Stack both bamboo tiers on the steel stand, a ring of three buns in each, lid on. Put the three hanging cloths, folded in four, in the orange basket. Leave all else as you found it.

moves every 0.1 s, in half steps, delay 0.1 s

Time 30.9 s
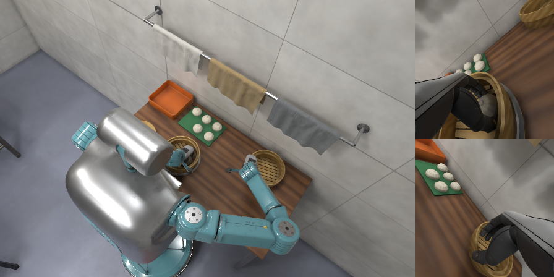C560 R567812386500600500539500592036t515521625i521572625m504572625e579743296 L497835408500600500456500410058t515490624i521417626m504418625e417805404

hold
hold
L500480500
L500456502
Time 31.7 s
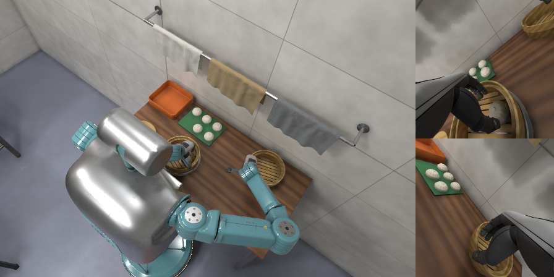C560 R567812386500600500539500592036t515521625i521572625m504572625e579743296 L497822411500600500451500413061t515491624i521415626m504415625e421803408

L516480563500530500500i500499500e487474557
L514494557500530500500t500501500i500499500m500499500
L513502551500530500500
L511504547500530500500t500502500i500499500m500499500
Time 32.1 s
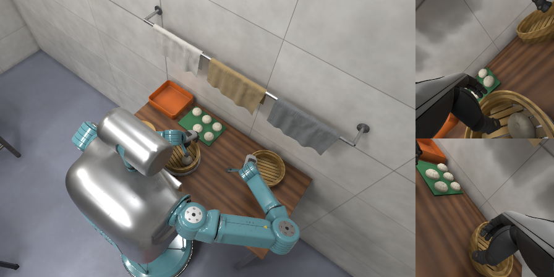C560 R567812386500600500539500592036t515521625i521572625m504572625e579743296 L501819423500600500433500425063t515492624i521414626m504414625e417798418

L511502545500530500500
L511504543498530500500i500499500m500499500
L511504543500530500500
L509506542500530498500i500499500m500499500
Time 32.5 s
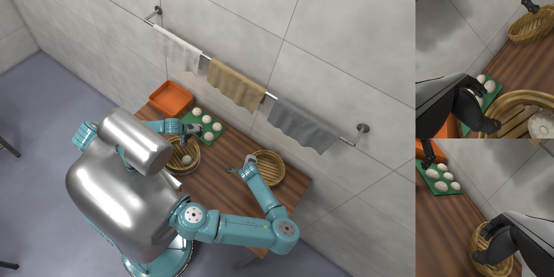C560 R567812386500600500539500592036t515521625i521572625m504572625e579743296 L503820434499600500417499444065t515493624i521413626m504413625e414794426

L511506543500530498500
L511508543500530500500t500501500i500499500m500499500
L511508547500530500500
L511510551500530500500t500502500i500499500m500499500
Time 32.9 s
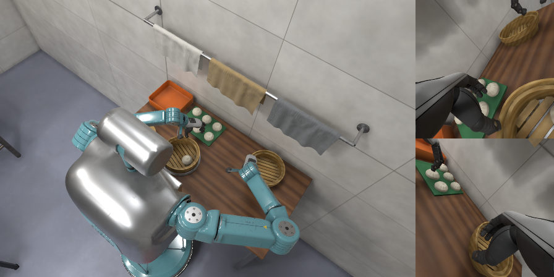C560 R567812386500600500539500592036t515521625i521572625m504572625e579743296 L505822442499600500408499462066t515494624i521413626m504412625e412789431

L514514559500530498500i500499500m500499500
L516518565500528498500i500498500m500498500
L516526559500526500500m500499500
L513534547500524500500
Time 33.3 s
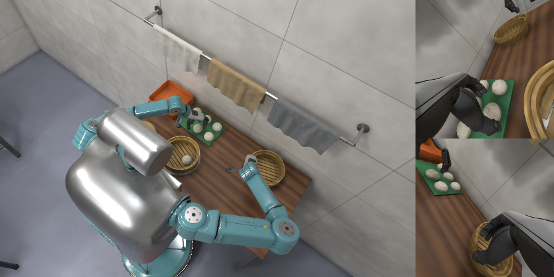C560 R567812386500600500539500592036t515521625i521572625m504572625e579743296 L509827456499600499401499484069t515495624i521411626m504411625e415784436

L506534528
L500530508
L500520498
hold
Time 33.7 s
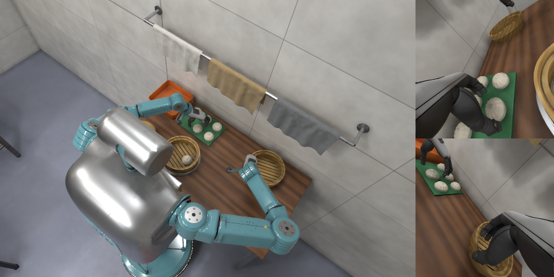C560 R567812386500600500539500592036t515521625i521572625m504572625e579743296 L509832458500600500401500488069t515495624i521411626m504411625e417784436

hold
hold
L500508500
L500516500t501500500
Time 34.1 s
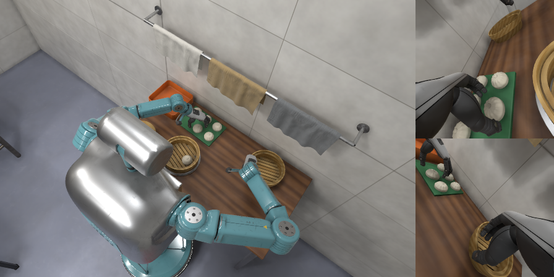C560 R567812386500600500539500592036t515521625i521572625m504572625e579743296 L509833458500600500401500487069t515495624i521411626m504411625e417784436

L500520500i500501500
L500520500m500501500
L500522500
L500520500
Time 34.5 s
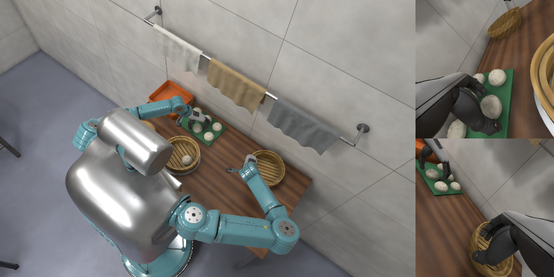C560 R567812386500600500539500592036t515521625i521572625m504572625e579743296 L509838458500600500401500488069t515495624i521411626m504412625e417785434

hold
hold
L500500500
hold
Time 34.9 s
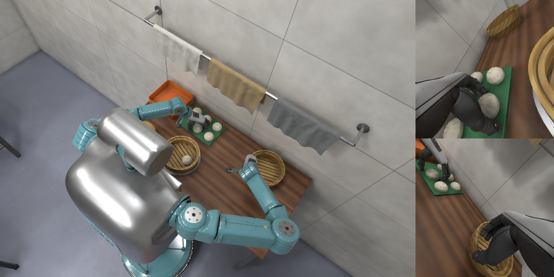C560 R567812386500600500539500592036t515521625i521572625m504572625e579743296 L509838458500600500401500487069t515495624i521411626m504412625e417785434

hold
Lt500495500i500504500m500505500
hold
Lt500495500i500504500m500505500
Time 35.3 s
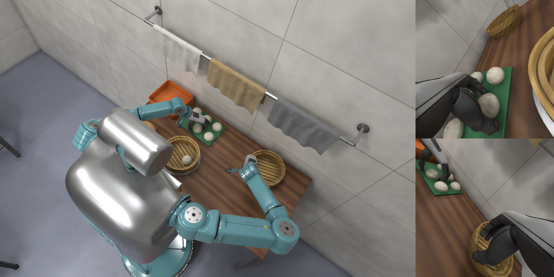C560 R567812386500600500539500592036t515521625i521572625m504572625e579743296 L509839458500600500401500487061t516491624i521415626m504416625e417785434

Lt500496500i500504500m500505500
Lt500496500i500505500m500505500
Lt500496500i500505500m500505500
Lt500496500i500505500m500505500
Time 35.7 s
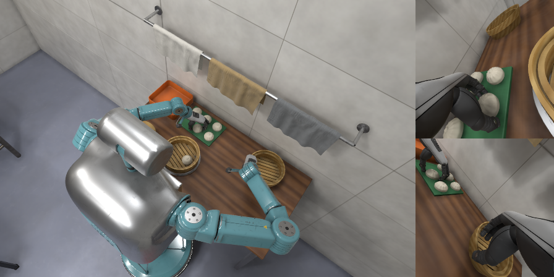C560 R567812386500600500539500592036t515521625i521572625m504572625e579743296 L509839458500600500401500487052t516487624i521419626m504421625e417785434

Lt500496500i500505500m500505500
Lt499501500i500505500m500501500
Lt500498500i500501500
Lt500494499i500502499m500501499
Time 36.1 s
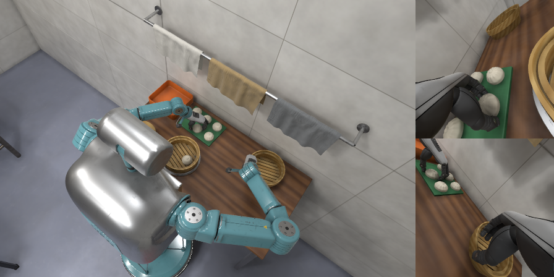C560 R567812386500600500539500592036t515521625i521572625m504572625e579743296 L509839458500600500401500487050t515488625i521423626m504423625e417785434

hold
Lt500493500i500503500m500503500
Lt500495500m500503500
Li500504500
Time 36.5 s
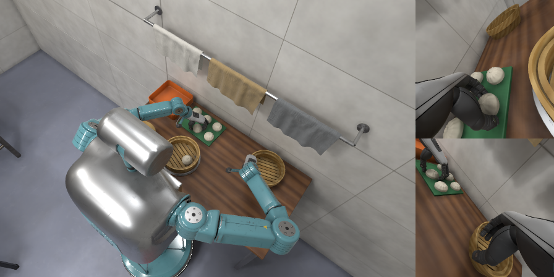C560 R567812386500600500539500592036t515521625i521572625m504572625e579743296 L509839458500600500401500487047t515485624i521423626m504423625e417785434

L500500500500502500500
hold
hold
L500482500t501494499i499504499m500503499
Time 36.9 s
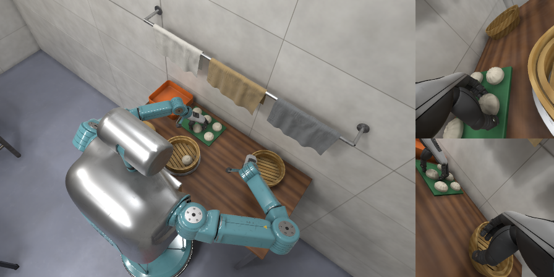C560 R567812386500600500539500592036t515521625i521572625m504572625e579743296 L509838458500600500401500488046t515485624i521424625m504424625e417785434

L500464500
L500448500
L500442500
L496446492500510500500
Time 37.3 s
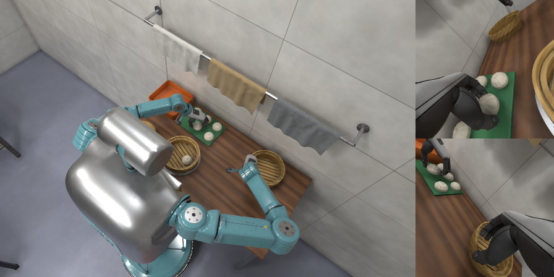C560 R567812386500600500539500592036t515521625i521572625m504572625e579743296 L509829458500600500401500488045t516484624i521424625m504425625e416783437

L489454483500522500500
L482460473500528500500
L476466463500530500500
L471474456498530500500
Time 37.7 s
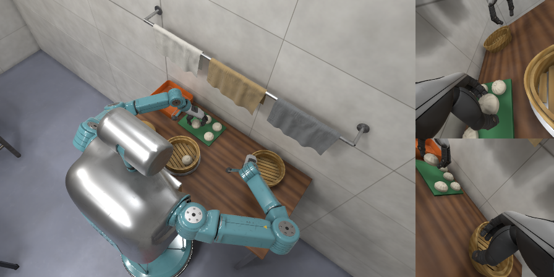C560 R567812386500600500539500592036t515521625i521572625m504572625e579743296 L505820453500600501400500507044t516484624i521424625m504425625e413780439

L469482452498530500500
L471490456498530500500
L473496458500528500500t499495500m500502500
L473500458500528502500
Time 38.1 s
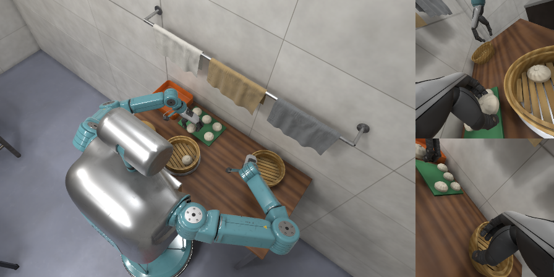C560 R567812386500600500539500592036t515521625i521572625m504572625e579743296 L499817443500600500404500528044t516484624i521424625m504425625e407779440

L471500456500530500500
L471500456498530500500
L471500454498530500500
L471500454500528500500
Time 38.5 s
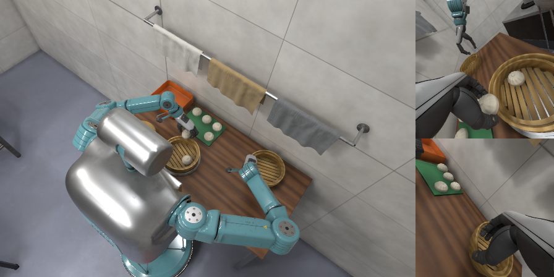C560 R567812386500600500539500592036t515521625i521572625m504572625e579743296 L492817432500600500414500551044t515484624i521424625m504425625e404780439

L469500454500528502500
L469500454498530502500
L471500454498530500500e488494503
L471500454500528500500
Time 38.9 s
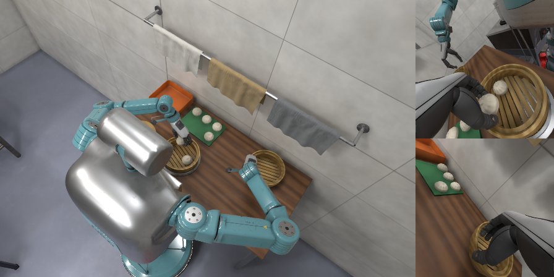C560 R567812386500600500539500592036t515521625i521572625m504572625e579743296 L487817423500600500425500566044t515484624i521424625m504425625e401779439

L471500456500528500500
L469508452498526500500
L469516454500524500500
L476532461500520500500
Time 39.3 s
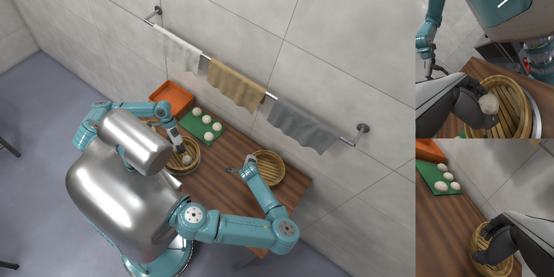C560 R567812386500600500539500592036t515521625i521572625m504572625e579743296 L480819414500600500439500579044t515484624i521424625m504425625e398780439

L482546473500514502500
L491552487
L498552494498502500500
L500544500
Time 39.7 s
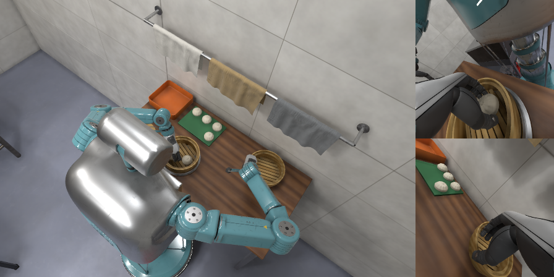C560 R567812386500600500539500592036t515521625i521572625m504572625e579743296 L478831410500600499444500583044t515484624i521424625m504425625e397783436

L500534500500500500500
L500518500
L500506500
hold
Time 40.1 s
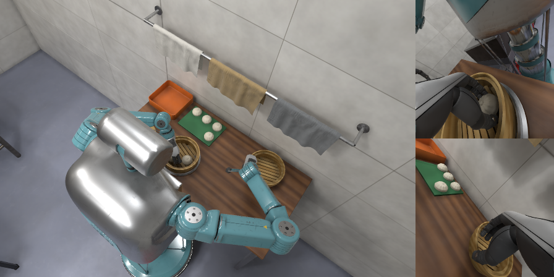C560 R567812386500600500539500592036t515521625i521572625m504572625e579743296 L478834410500600500444500583044t515484624i521424625m504425625e397784434

hold
L500500500
L500502500
L500506500
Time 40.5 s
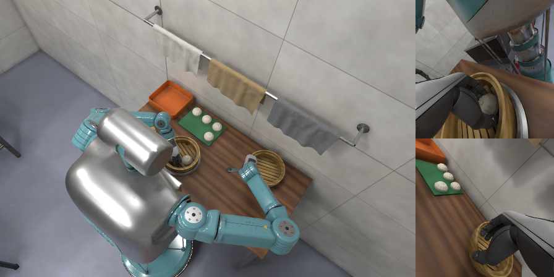C560 R567812386500600500539500592036t515521625i521572625m504572625e579743296 L478834410500600500444500583044t515484624i521424625m504425625e397784434

L500508500
L500510500
L500508500
L500500500
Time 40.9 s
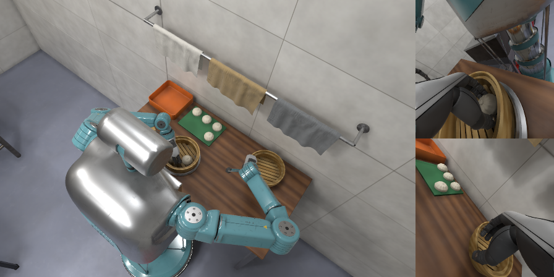C560 R567812386500600500539500592036t515521625i521572625m504572625e579743296 L478835410500600500444500583044t515484624i521424625m504425625e397785434

hold
hold
hold
hold
